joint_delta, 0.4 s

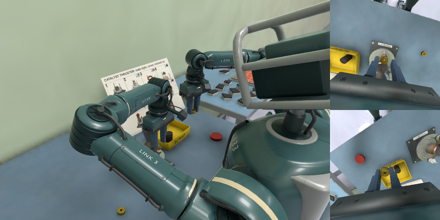R joints 115 50 -98 111 -71 96 -105, 408 -205 197, 0 0 -100, 25 97 0, 23. L joints 113 14 -102 97 -68 82 -101, 412 -2 155, 0 0 -100, -1 100 0, 33. Torso joints 357. Base. Camera -29 497 672, 55 -67 -50, -77 -64 0

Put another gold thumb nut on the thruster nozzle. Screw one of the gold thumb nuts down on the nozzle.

R484372495396503473693490 L514596495593493502523500 B500500500
